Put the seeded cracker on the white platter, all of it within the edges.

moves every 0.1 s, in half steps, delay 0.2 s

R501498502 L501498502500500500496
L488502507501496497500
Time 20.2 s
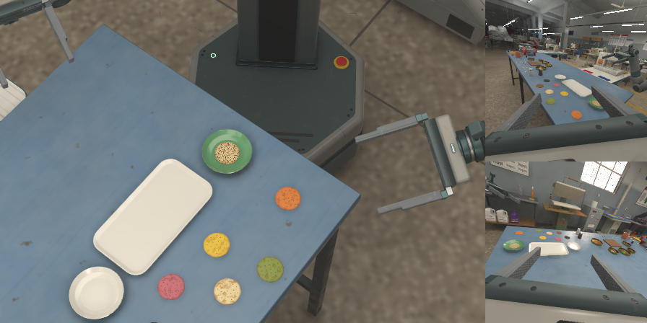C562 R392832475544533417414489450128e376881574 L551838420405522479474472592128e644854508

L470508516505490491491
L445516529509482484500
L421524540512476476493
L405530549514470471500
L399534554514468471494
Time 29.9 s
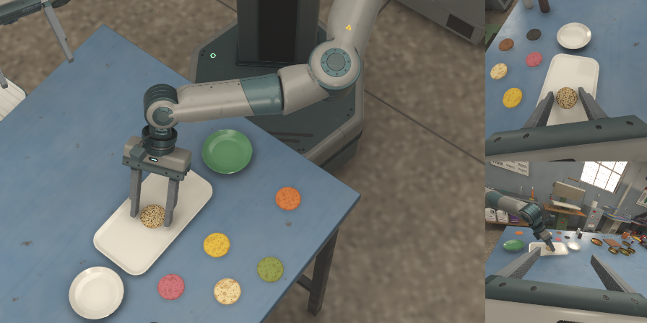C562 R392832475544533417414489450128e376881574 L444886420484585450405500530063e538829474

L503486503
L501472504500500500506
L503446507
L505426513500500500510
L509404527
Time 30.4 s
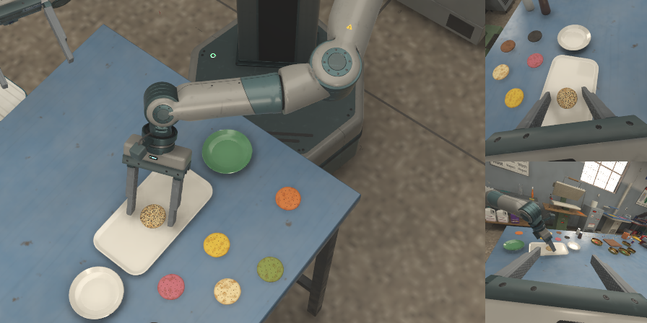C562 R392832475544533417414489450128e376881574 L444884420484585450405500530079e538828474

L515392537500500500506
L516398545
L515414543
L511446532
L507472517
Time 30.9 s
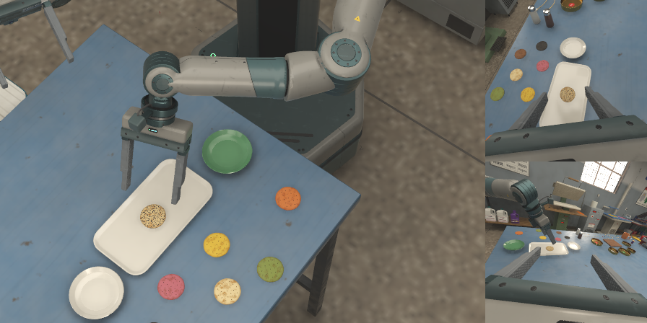C562 R392832475544533417414489450128e376881574 L446865426484585450405500530095e540819471

hold
hold
hold
hold
hold
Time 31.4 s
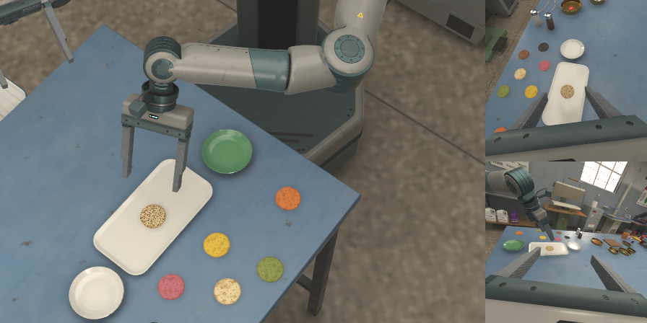C562 R392832475544533417414489450128e376881574 L447860428484585450405500530095e541815471

hold
hold
hold
hold
hold
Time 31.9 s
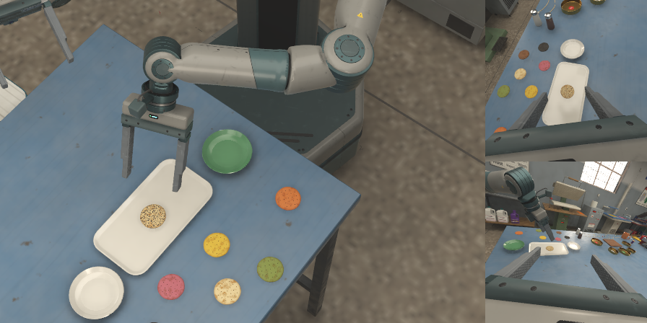C562 R392832475544533417414489450128e376881574 L447860428484585450405500530095e541815471

done
